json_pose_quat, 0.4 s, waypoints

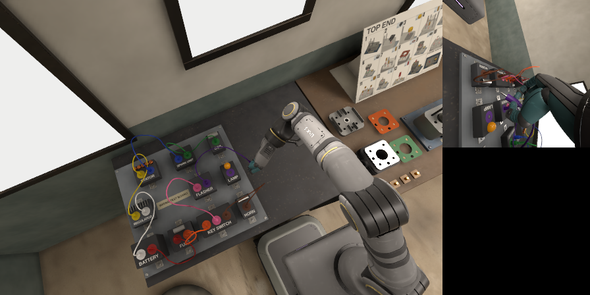R 470 157 155, 18 42 -89, -60 76 24, 1, tips 15 28 90, 15 47 92, 5 38 53. Base. Camera 287 291 901, 35 -9 -93, -41 -91 -6
{"arm": {"position": [0.470, 0.157, 0.155], "rotation": [0.155, -0.297, 0.925, 0.179], "gripper": 0.001, "thumb": [0.015, 0.028, 0.090], "index": [0.015, 0.047, 0.092], "middle": [0.005, 0.038, 0.053]}, "base": [0.000, 0.000, 0.000]}

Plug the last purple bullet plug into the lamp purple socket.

{"arm": {"position": [0.505, 0.209, 0.130], "rotation": [0.397, -0.222, 0.866, 0.208], "gripper": 0.000, "thumb": [0.016, 0.036, 0.086], "index": [0.017, 0.039, 0.087]}}
